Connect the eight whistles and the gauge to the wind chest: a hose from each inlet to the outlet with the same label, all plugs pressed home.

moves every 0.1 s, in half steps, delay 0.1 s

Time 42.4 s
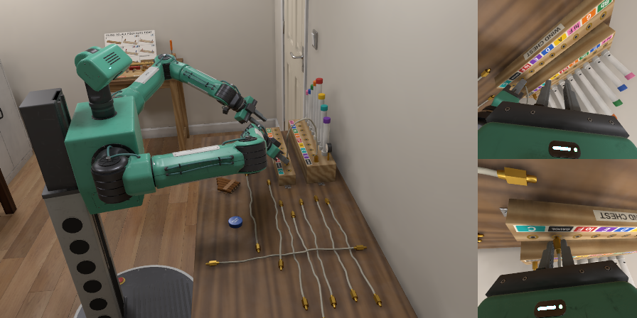C529 R543711621565572526461502592015e502646517 L520684654570571510545446571026e412627706

R499526497497500505500
R499532497
R499536497497500505500e497516510
hold
hold
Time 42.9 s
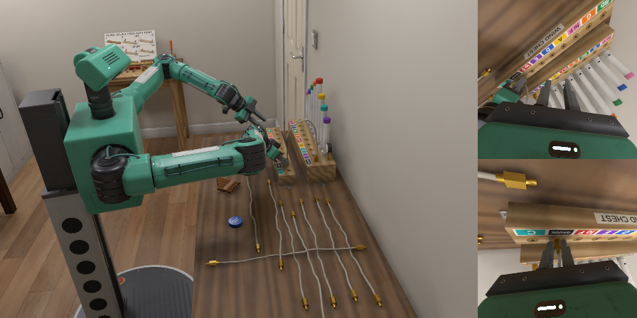C529 R543713621565571526461502592015e502647518 L520684654570571510545446571026e412627706

hold
hold
R502518496498500504500
R502508496500500500500
R502504496500500500500
R501500498500500500511
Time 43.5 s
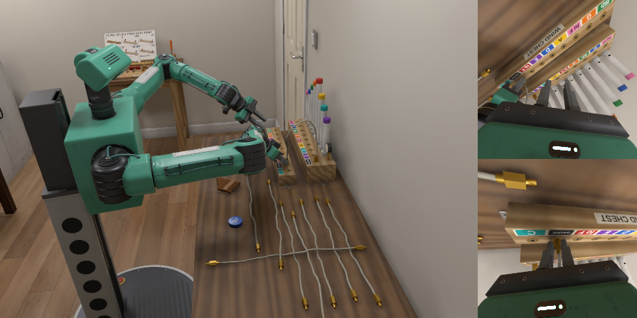C529 R543713621566571526461502592015e502647517 L520684654570571510545446571026e412627706

hold
hold
R497496496
R494492494 L497498496
R477472488 L498502490504502505500
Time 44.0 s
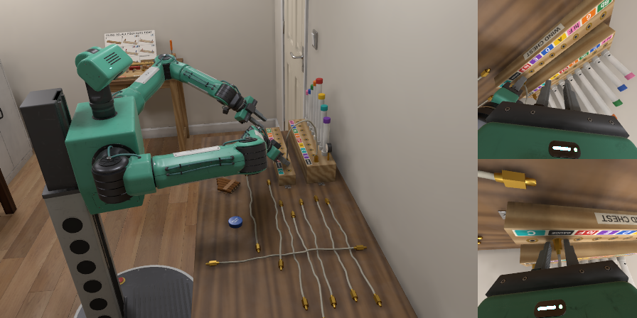C529 R543713621565571526461502592026e502647517 L520684654570571510545446571026e411627707

R456450477499500502500e504462480 L499508481509504509500
R440436459495496504500 L498512470513506514500
R439440440489494508500 L496518464515508519500
R452462411478486516500 L498522456519510524500
R469486384469478524500e506458412 L497526451522512527500
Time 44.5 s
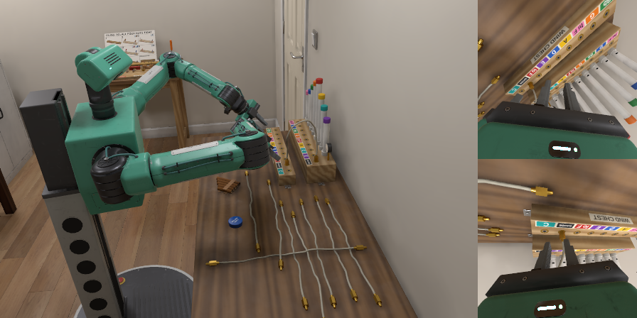C529 R531701611562575524458505591026e503638509 L520687648562577513555446564026e418624703

R483506362461472531500e502464402 L495528445524512531500
R487516350456470536500e498474402 L494528443526514532500
R489518349454470536500e495486411 L491530441526514532500
R490516352454470535500e492490421 L488530442526514532500
R489516354455470533500e490492429 L488528442526512532500
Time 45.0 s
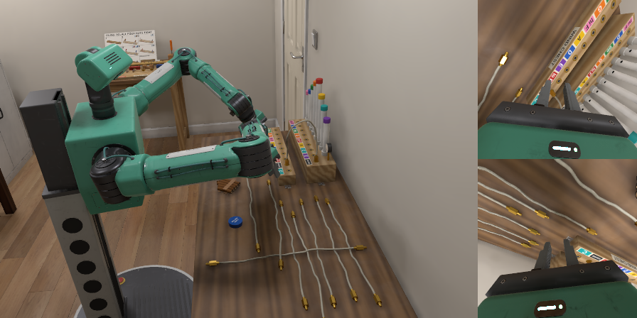C529 R527703576534594505434520572026e503629485 L519695634541588525576452544026e437618689

R489516354457470534500e489494440 L487526439526514532500
R491512355457472534500 L484526437526514532500
R494510357457472534500 L484526437526514532500
R493510358455472533500e490500459 L484528437528514533500e568506398
R494510361458472532500e489498465 L485528438527514535500
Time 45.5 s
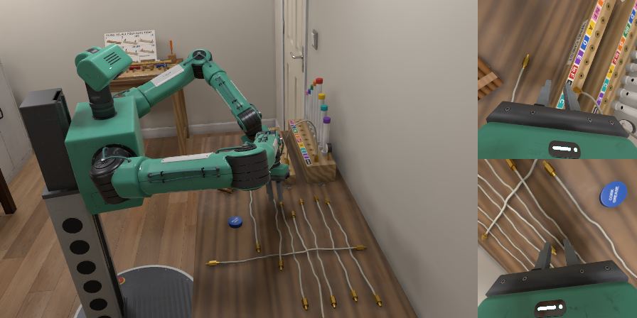C529 R525707539508596474412520544026e500628468 L516703618519588543592469524026e456616668

R492508365459472530500e490500468 L489526440527514535500
R495508368460474529500e491502470 L494526443526514532500
R497510378463476528500e493504476 L507530449523512528500
R497516390467480523500e493508478 L519534460521510525500
R498526410477484517500e496516482 L526540468514508516500
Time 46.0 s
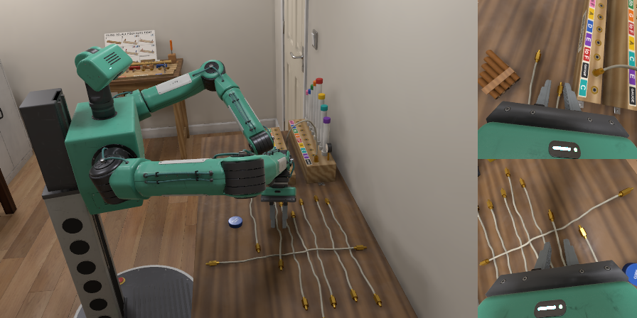C529 R525710506494582443402506518026e497627458 L516711603501579561599493508026e470621641

R497536433485490510500e497516485 L525544475509506509500
R496538452491496504500e500524491 L521540482504502505500
R496536469495498502500e500522491 L516532486
R498522483 L508518493
L501506498
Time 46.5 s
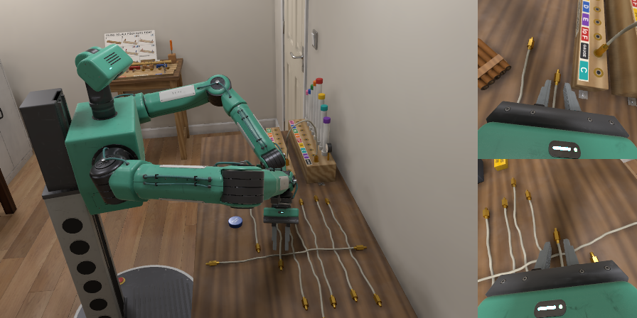C529 R524720491493575435401500512026e496631453 L522720597497575566600500505026e475632627

hold
hold
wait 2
R498496504 L498498504
R497496505
hold
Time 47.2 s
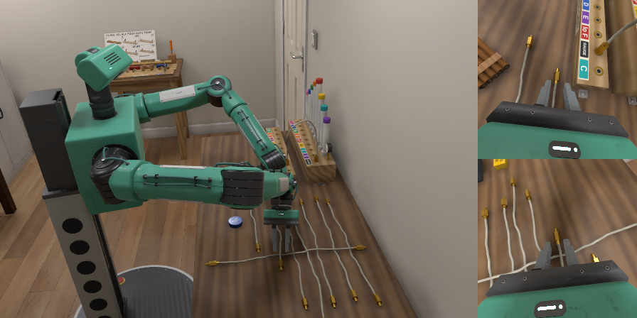C529 R524720491493575435401500512026e496632453 L522721597497575566600500505026e476632627

hold
hold
R496510482495496502500 L496512520504500500500
R495520466490494502500 L494526537509498500500
R495526466490494502500 L493530539511496501500
R496524478493496501500 L497526528
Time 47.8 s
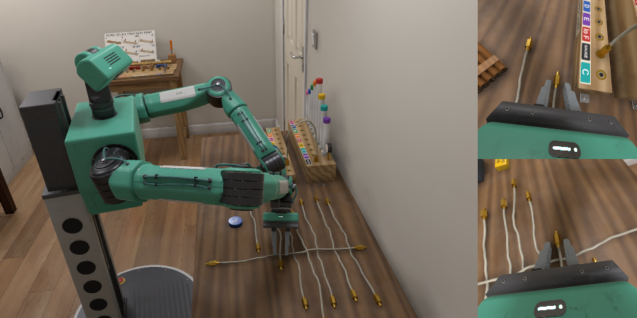C529 R524722488494573432400500509026e496633453 L521724601497573568600500505026e476634628

R497520489 L497524514504500500500
R497516496 L498520508
R497510501 L497510501
R497504501498500499474 L497502501498500499474
hold
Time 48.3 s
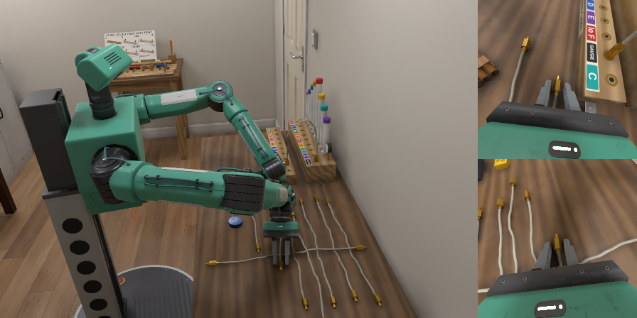C529 R524727485495571430400500508026e496636453 L521729605496570571600500506026e476638628

R497500501500500500500
hold
L500502500500500500500
hold
L499502502
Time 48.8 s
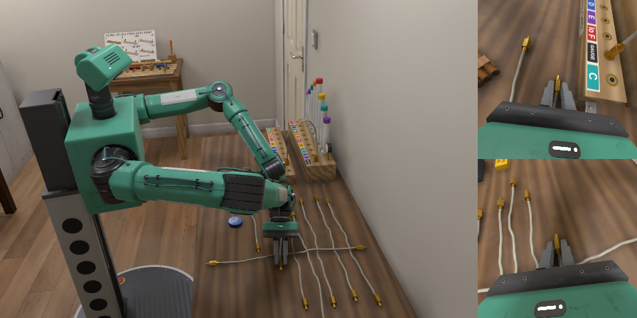C529 R524727485495570429400500508015e496636453 L521729605495571571600500506015e476638628

hold
hold
R499490502510500498500 L493494496492500498500
R498480504522500498500 L487484491483500498500
R498464504533500497500e467474439 L479470484474500498500e487466545
R497452505542500497500 L471458478467500498500
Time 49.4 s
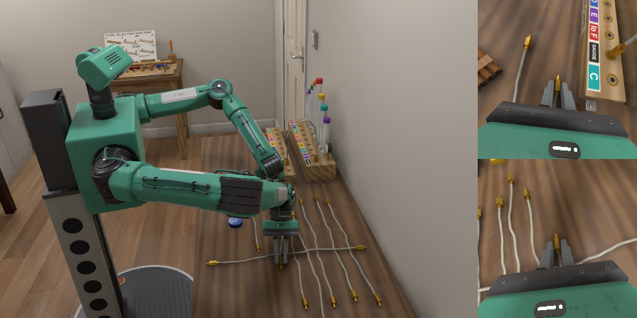C529 R524725485495577437400500507015e494635449 L520728603496576565600500506015e475637631

R498444508549500497500 L465450472460500499500
R499442511550502495500 L463448471456500497500
R499442524551504493500 L471446478454498496500
R497444544549508492500 L481444488453496495500e462484589
R496452572542516488500 L493444505452492493500e454490596
